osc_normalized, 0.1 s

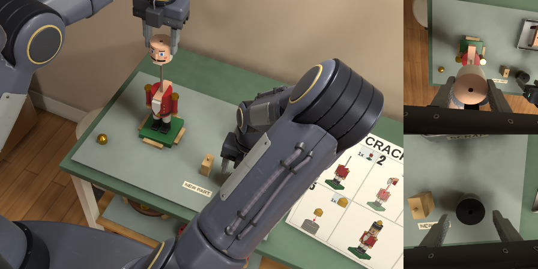R 424 -271 84, 0 0 -100, -18 -98 0, 72. L 560 -28 328, -1 0 -100, -14 -99 0, 51. Base. Camera -113 -226 898, 61 7 -79, 21 -97 8

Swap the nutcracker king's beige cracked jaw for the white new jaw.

[0.002, 0.002, -0.071, 0.000, 0.000, 0.000, -0.31, -0.001, -0.004, -0.038, 0.000, 0.000, 0.000, 0.25, 0.000, 0.000, 0.000]
